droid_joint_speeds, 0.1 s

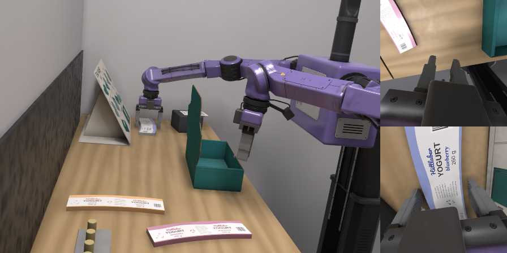R joints 86 39 69 34 -46 -89 -70, 631 -472 17, 0 0 -100, 100 0 0, 85. L joints 117 80 69 129 -53 -106 60, 408 296 162, 9 -1 -100, -37 -93 -3, 29. Torso joints 777. Base. Camera 718 1364 507, -14 -96 -25, -99 12 11

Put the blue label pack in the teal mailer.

[0.03, 0.06, -0.04, 0.14, -0.06, 0.07, 0.05, 0.13, 0.00, -0.01, 0.00, 0.00, 0.00, 0.00, 0.01, 0.69, 0.000, 0.000, 0.000, 0.00]
